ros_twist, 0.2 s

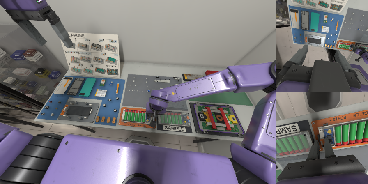R 307 -60 836, 0 -1 -100, -3 100 -1, 20. L 406 345 1199, 0 0 -100, 0 -100 0, 94. Base. Head 7 58. Camera 118 7 1382, 53 7 -85, 12 -99 0

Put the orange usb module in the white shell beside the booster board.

right_twist: {linear: {x: -0.001, y: 0.000, z: 0.036}, angular: {x: 0.00, y: 0.00, z: 0.00}}
right_gripper: {position: 0.022}
left_twist: {linear: {x: 0.000, y: 0.000, z: 0.000}, angular: {x: 0.00, y: 0.00, z: 0.00}}
left_gripper: {position: 0.094}
cmd_vel: {linear: {x: 0.000, y: 0.000}, angular: {z: 0.00}}
head: {pan: 0.00, tilt: 0.00}
